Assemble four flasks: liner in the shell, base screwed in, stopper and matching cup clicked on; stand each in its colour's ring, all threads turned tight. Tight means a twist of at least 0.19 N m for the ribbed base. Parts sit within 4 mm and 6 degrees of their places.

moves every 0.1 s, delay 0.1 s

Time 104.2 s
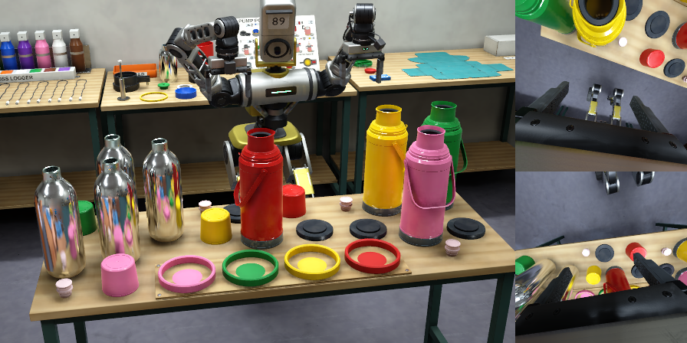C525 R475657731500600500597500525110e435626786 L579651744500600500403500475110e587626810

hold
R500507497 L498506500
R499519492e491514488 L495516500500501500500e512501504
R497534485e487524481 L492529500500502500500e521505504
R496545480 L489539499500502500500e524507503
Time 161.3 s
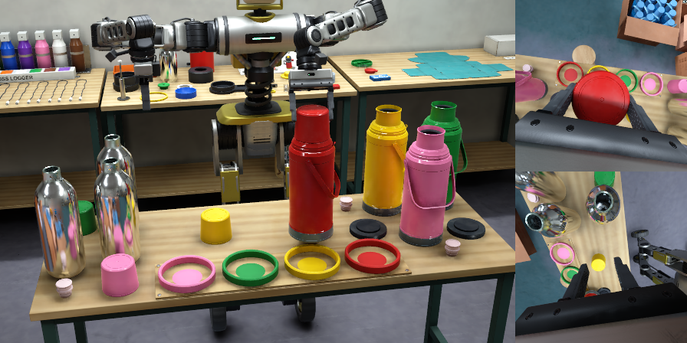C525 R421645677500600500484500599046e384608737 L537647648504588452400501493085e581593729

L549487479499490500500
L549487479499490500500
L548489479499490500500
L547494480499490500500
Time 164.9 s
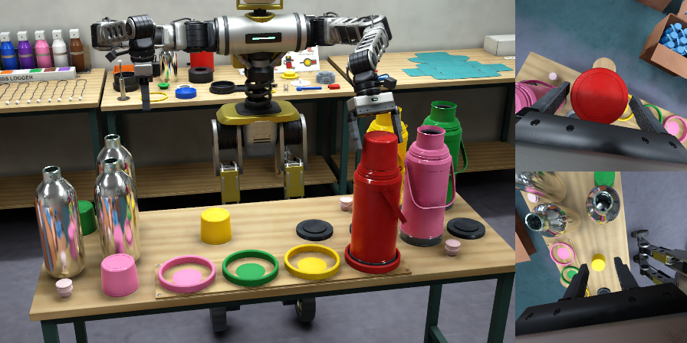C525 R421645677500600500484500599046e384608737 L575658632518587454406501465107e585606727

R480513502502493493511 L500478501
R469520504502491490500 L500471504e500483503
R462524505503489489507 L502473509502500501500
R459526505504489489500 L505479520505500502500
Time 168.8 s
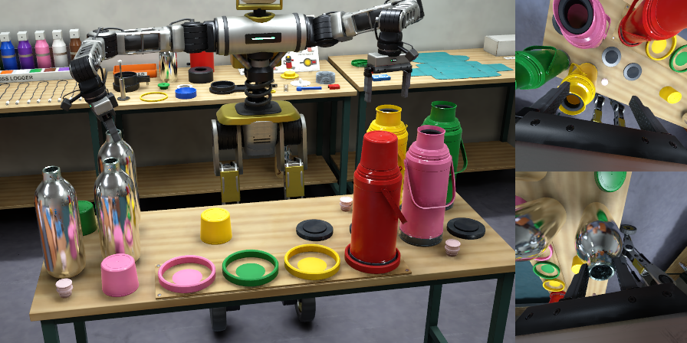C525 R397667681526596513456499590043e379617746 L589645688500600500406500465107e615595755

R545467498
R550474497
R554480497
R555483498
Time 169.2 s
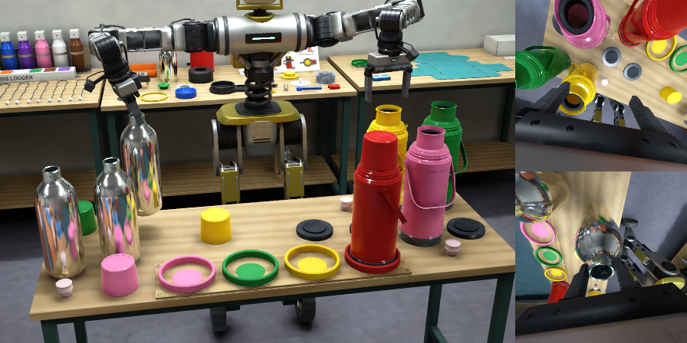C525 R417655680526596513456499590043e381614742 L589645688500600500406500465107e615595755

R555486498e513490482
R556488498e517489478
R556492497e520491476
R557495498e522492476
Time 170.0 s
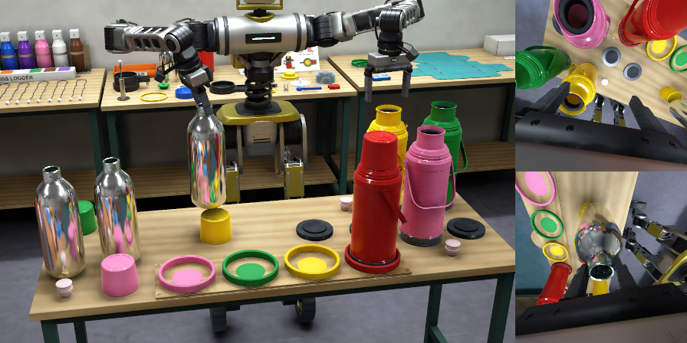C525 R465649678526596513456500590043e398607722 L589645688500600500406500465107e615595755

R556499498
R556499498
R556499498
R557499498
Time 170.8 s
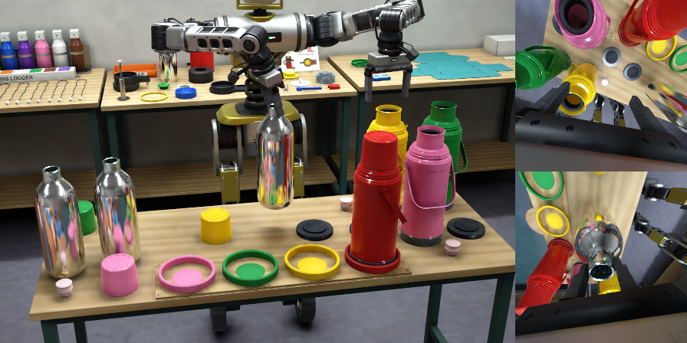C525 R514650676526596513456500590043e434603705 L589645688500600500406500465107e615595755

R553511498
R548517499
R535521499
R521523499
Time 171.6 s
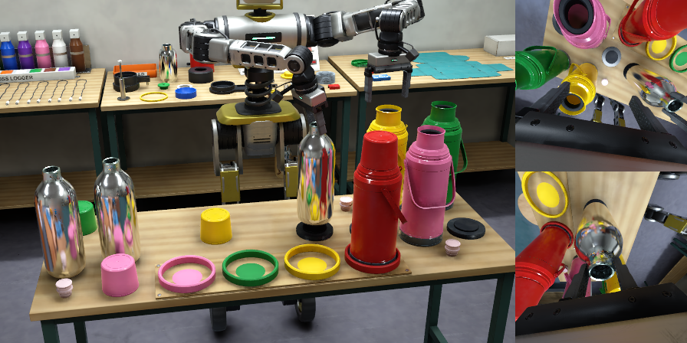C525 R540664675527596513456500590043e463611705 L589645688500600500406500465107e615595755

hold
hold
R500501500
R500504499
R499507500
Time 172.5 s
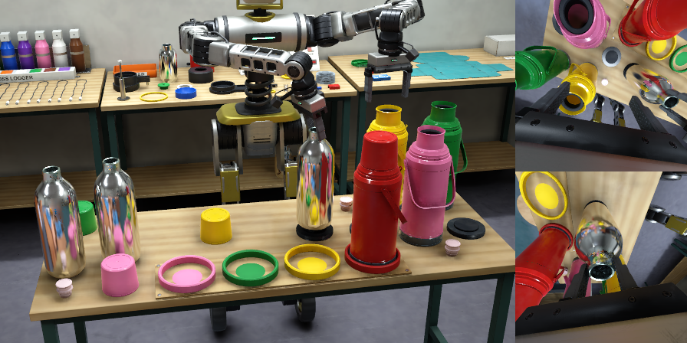C525 R540668675526596513456500590043e463613705 L589645688500600500406500465107e615595755

hold
R500501500
hold
hold
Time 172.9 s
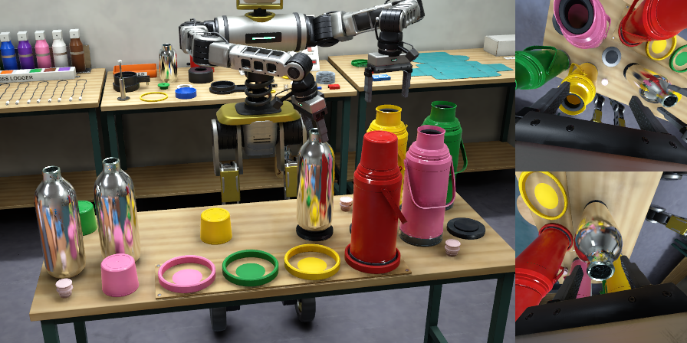C525 R540668675526596513456500590067e463613705 L589645688500600500406500465107e615595755

hold
R499488500 L502503509503489501497
R498475501 L505506520506476503500
R491466503499500500500 L508510531508467506500
R481466507499500501500 L510513539509462508495
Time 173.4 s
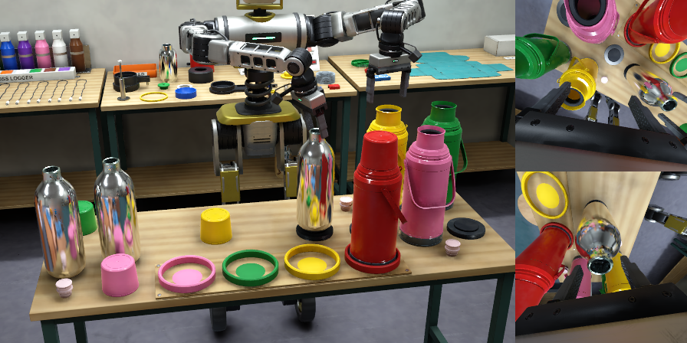C525 R540663675527596513456500590067e463611705 L590646692498600504413500450104e616596757

R467471511498500503500 L511514541509459509500
R456477515498500505500 L510513539507460510500
R450484517498500506500 L507510530505464510500e515515538
R448490518498500506500 L504507520504471508500
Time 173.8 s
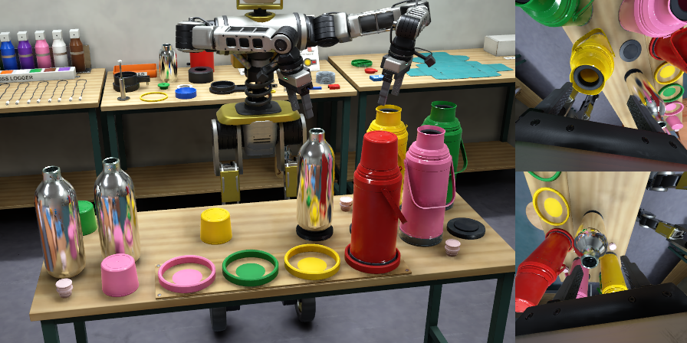C525 R527651680523597510456501590067e449602705 L594652708480598509455499411099e625603772

R446494518498500506500 L501503509502484504500
R445495518498500505500 L500501503501495501497
R445497518498500506500 L500500500500499500497
R446498518498500506500 L500500500500500500500
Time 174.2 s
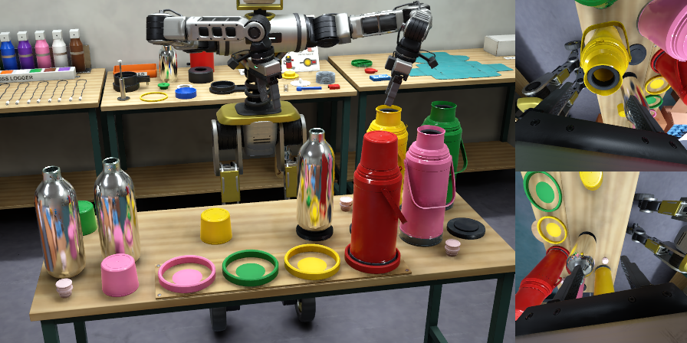C525 R504647687515599506457501590067e428597708 L595654714471596506481500402096e628606780

R446498518498499506500e457495520
R446499518498500506500
R446499518498500506500
R449499517498500506500
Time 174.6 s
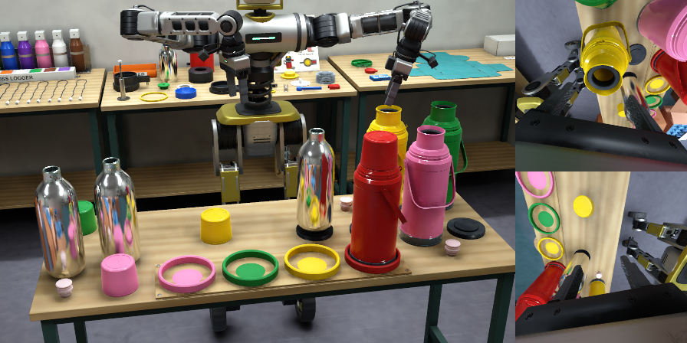C525 R481646695507600502456501590067e409596717 L595654714471595506481500402096e628606781

R459499513499500505500
R471500509
R485500504500500502500
hold
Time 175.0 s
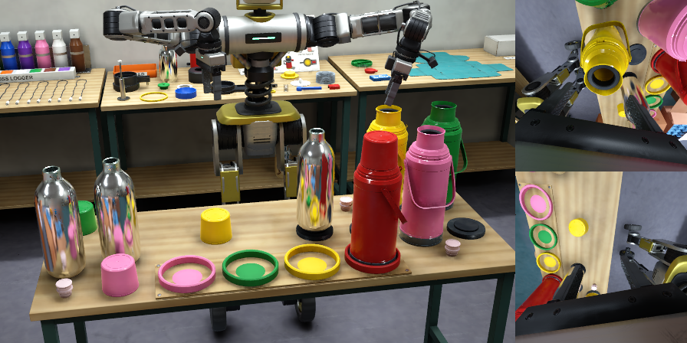C525 R464645701501600500456501590067e396598726 L595654714471596506481500402096e628606780

hold
hold
L501513500
L501526500
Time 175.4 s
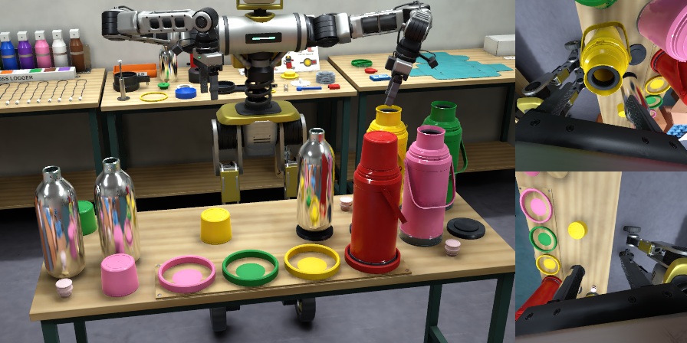C525 R463645701500600500457500590067e395598727 L595654714471596506481500402096e628606780

L501531500
L501527500
L500519500
L500512500500500500460
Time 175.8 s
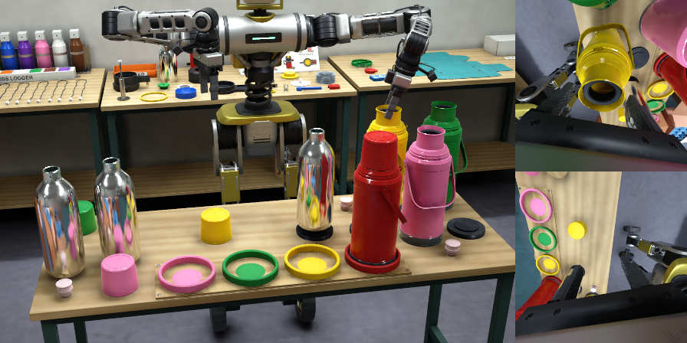C525 R463645701500600500457500590067e395598727 L596665714471595506481500402096e629609780

L500506500500500500460
L500503500500500500460
L500502500500500500490
L500502500500500500490
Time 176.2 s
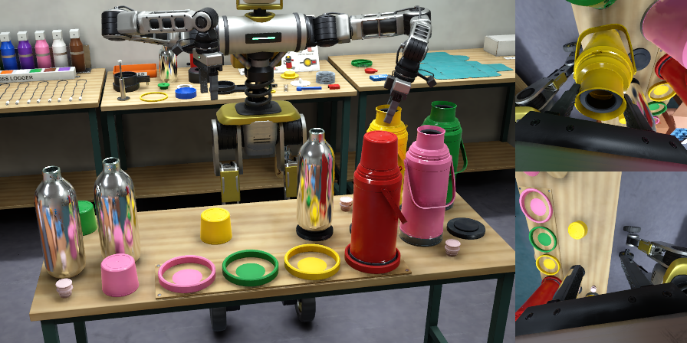C525 R463645701500600500457500590067e395598727 L596668713471596506481500402072e629610780

L500502500500500500490
hold
hold
R500500500
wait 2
L499490500499499500500
L497477499499498500500
L493461495499493500500
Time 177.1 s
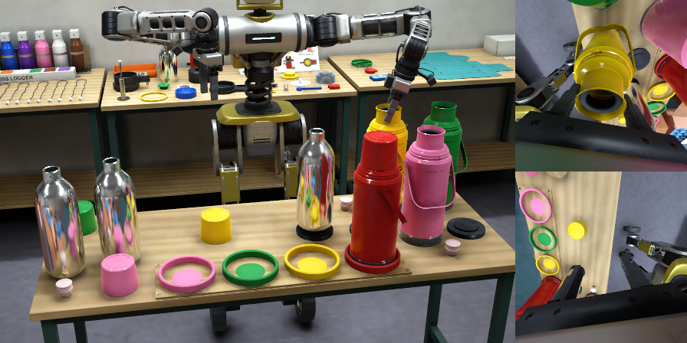C525 R463646701500600500456500590067e395598727 L595666713471596505482500402072e629610780

L489452492500487500500e497485497
L484450488500480501500e495480494
L481452486500474500500
L479453484500472500500
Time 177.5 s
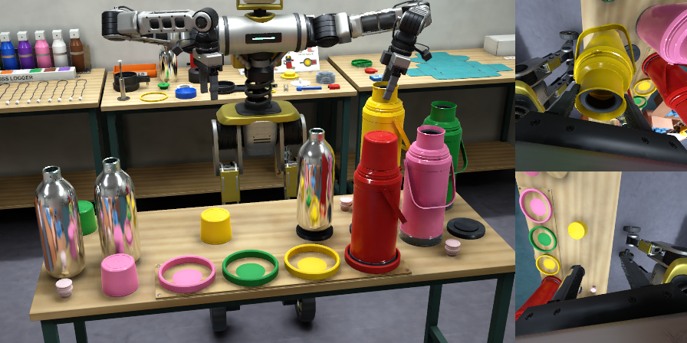C525 R463645701500600500457500590067e395598727 L590647709470595499504501400072e627604779

L478453484499471500500
L477454483499471500500
L477455483500471500500
L477455483500471500500e483469487
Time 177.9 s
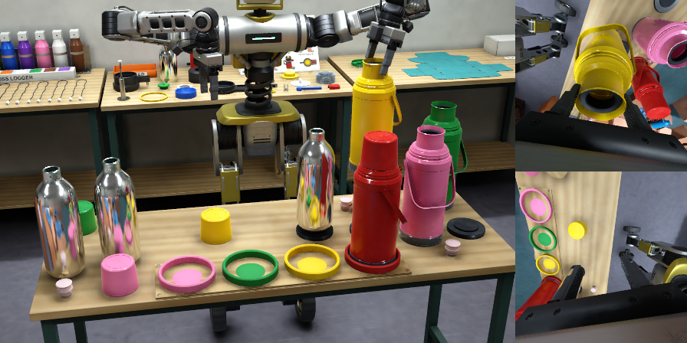C525 R463645701500600500457500590067e395598727 L581627702474596487545500411072e624595774

L477455483499470500500e480467488
L477454484499470500500e476466488
L478454484500471500500e472467487
L478454484500471500500e468467488
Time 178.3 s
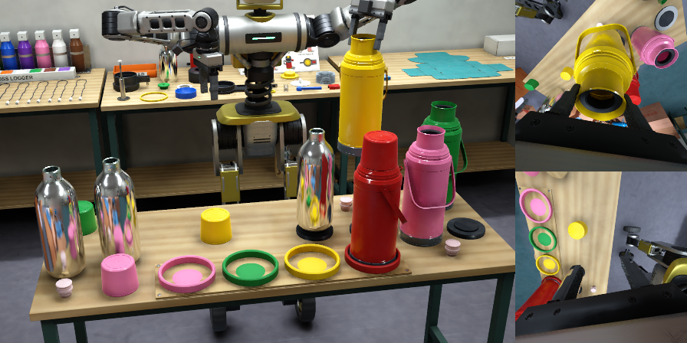C525 R463646701500600500456500590067e395598727 L571608695482596477579500439072e615581768

R500500500 L479454485499471500500e465468488
L479456486499471500500e462470489
L478460485499471500500e458473487
L474471481499471500500e454478484
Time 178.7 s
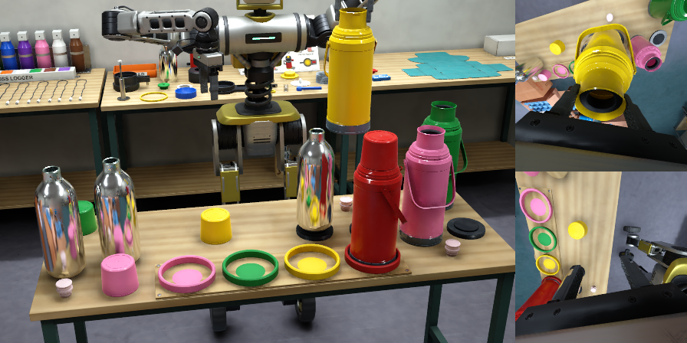C525 R463645701500600500457500590067e395598727 L562588689493596472597501477072e600567763

L468484477500471500500
L463495475500473500500
L462502474499477500500
L469505479499484500500
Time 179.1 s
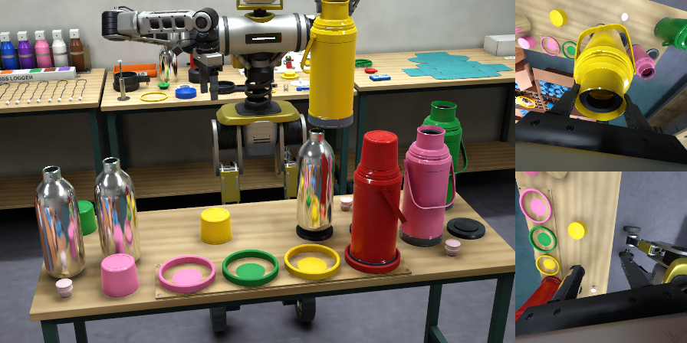C525 R463646701500600500457500590067e395598727 L547583679505596471598500518072e579560754

L479504486500490500500
L490502493500495500500
hold
hold
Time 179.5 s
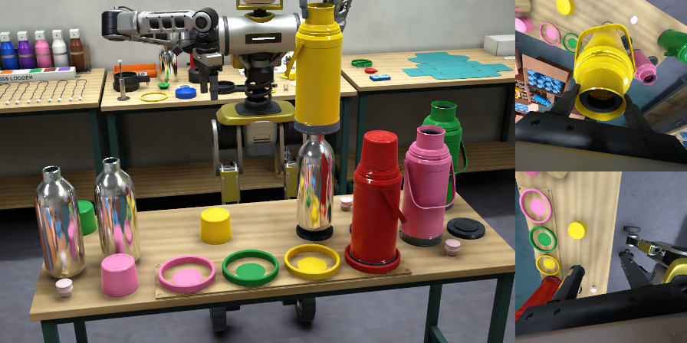C525 R463646701500600500456500590067e395598727 L539584674509596472595501531072e566562747

hold
L500506501500500499500
L499514502
L500527502
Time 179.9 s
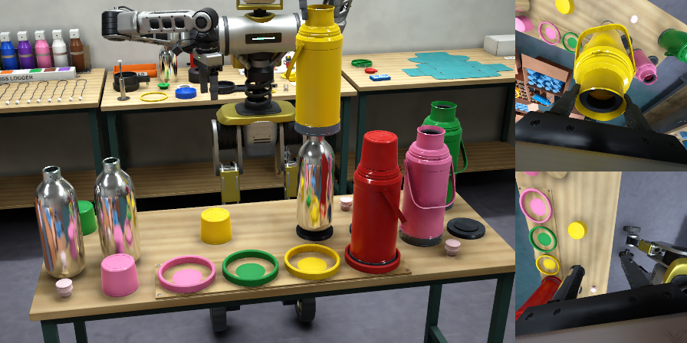C525 R463646701500600500457500590067e395598727 L539586674510595472595500531072e566562748

L500538501
L500548500e518504500
L500552500e516506499
L500554501e514508496
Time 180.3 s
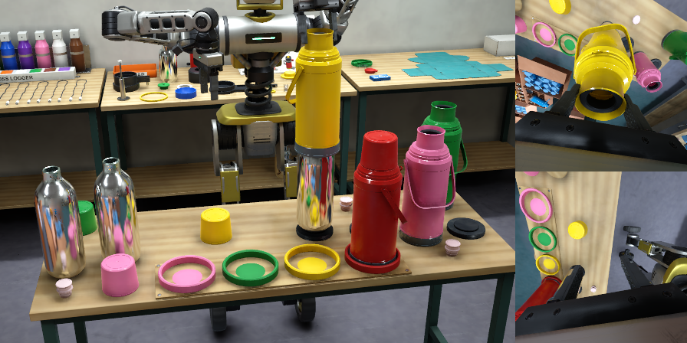C525 R463645701500600500456500590067e395598727 L539604674510595471595500531072e574563748

L500555501e511510493
L500555500
L500555500
L500554501
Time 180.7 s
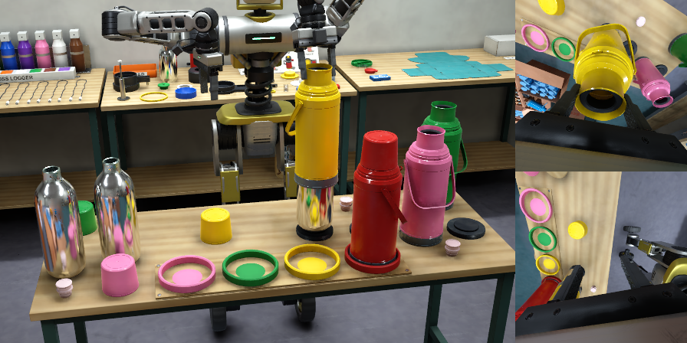C525 R463646701500600500457500590067e395598727 L539628674509595471595500531072e579567746

L500553501
L500551500e504521484
L500549500e504522483
L500542501e503521485
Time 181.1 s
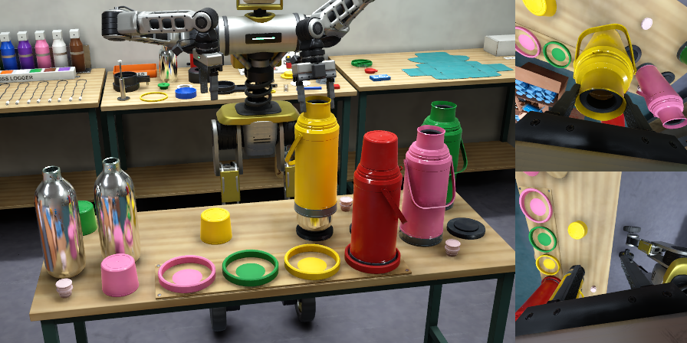C525 R463646701500600500457500590067e395598727 L539651674510595471595500531072e581574740

L500533501e504521487
L500522501500496500500e501516490
L501514500500490500500
L501508501500483500500
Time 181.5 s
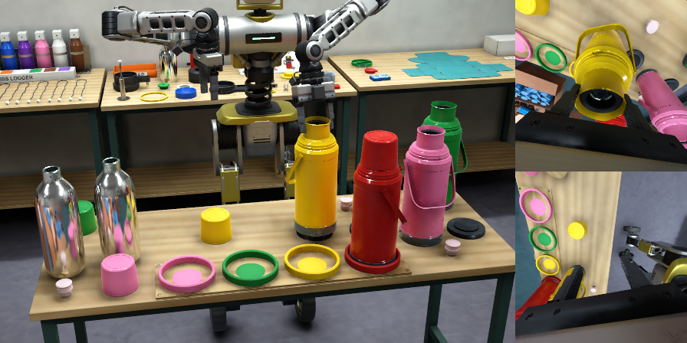C525 R463646701500600500457500590067e395598727 L540664674511595472594500535072e583582735

L501507502501477500500e492509492
L502509502501474500500e492511491
L503511502501475500500
L502506501500480500500
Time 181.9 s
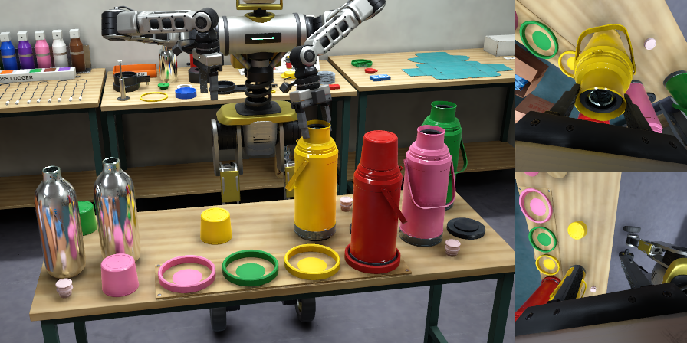C525 R463646701500600500457500590067e395598727 L540667675519595477577500564072e579585732

L500503502500486499500
L500502500500493500500
hold
hold
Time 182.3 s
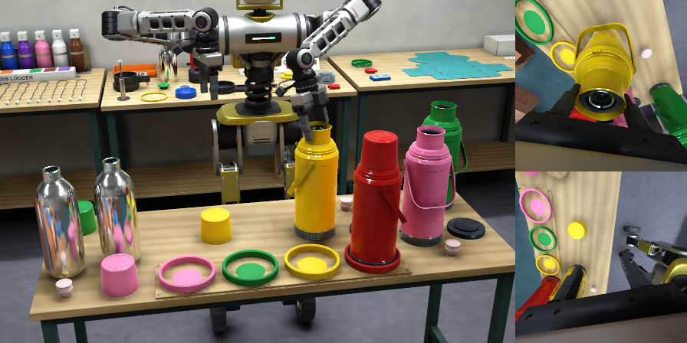C525 R463645701500600500456500590067e395598727 L540668675523595481565500576072e576586730

hold
L500500500500500500500
hold
hold
hold
L500499500
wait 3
L500500500500500500525
hold
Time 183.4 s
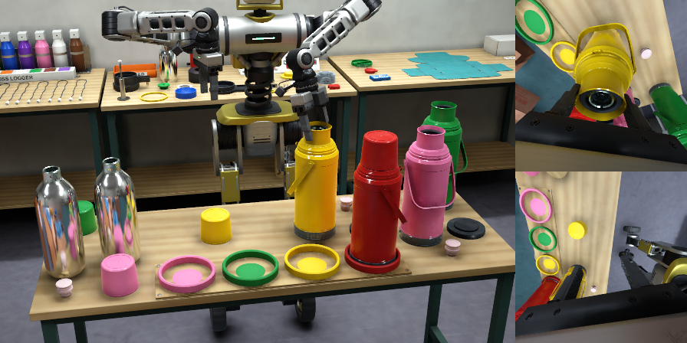C525 R463646701500600500457500590067e395598727 L540668675523595481564500577072e576586730

hold
hold
L500500500501497501500
L500501501502485503500
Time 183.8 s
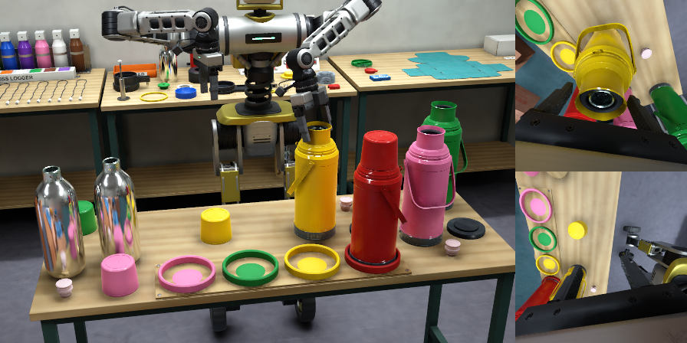C525 R463646701500600500457500590067e395598727 L540668675523595481564500577097e576586730

L500501501503470506500
L499501501503457510500
L499500501503450512500
L499501501501448513500
